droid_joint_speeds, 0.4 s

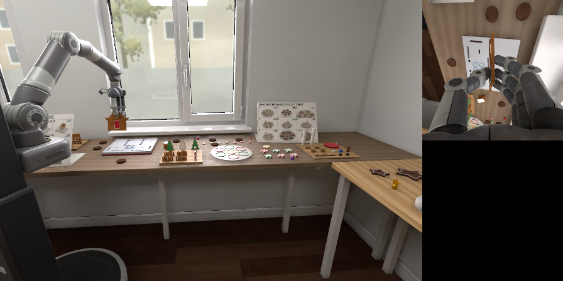R joints -4 35 7 78 -32 91 -38, 639 86 231, -16 -4 -99, 91 38 -16, 1, tips 0 -14 175, 30 10 178, 0 10 178, -30 10 178. Torso joints 765. Base. Camera -478 -961 505, 90 31 -32, 32 -95 -1

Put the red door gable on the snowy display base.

[0.26, 0.23, -0.02, -0.15, -0.13, 0.10, -0.30, 1.00, 0.000, 0.000, 0.000, 0.000, 0.000, 0.000, 0.000, 0.000, 0.000, 0.000, 0.000, 0.000, 0.003, 0.000, 0.000, 0.000]
